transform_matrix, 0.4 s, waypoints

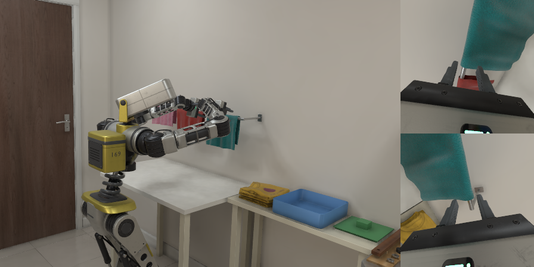R 640 -94 437, 95 2 -31, 31 1 95, 44. L 634 103 438, 95 2 -31, -31 -1 -95, 44. Base. Camera -833 -1451 649, 67 73 -16, 74 -67 4
right matrix: -0.017 0.313 0.949 0.640 1.000 0.007 0.015 -0.094 -0.002 0.950 -0.313 0.437; gripper: 0.044
left matrix: 0.021 -0.311 0.950 0.634 -1.000 -0.008 0.020 0.103 0.001 -0.950 -0.311 0.438; gripper: 0.044
base: 0.000 0.000 0.000

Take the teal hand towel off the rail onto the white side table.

right matrix: -0.021 0.311 0.950 0.691 1.000 0.007 0.019 -0.092 -0.001 0.950 -0.311 0.421
left matrix: 0.018 -0.308 0.951 0.687 -1.000 -0.006 0.017 0.104 0.000 -0.951 -0.308 0.422
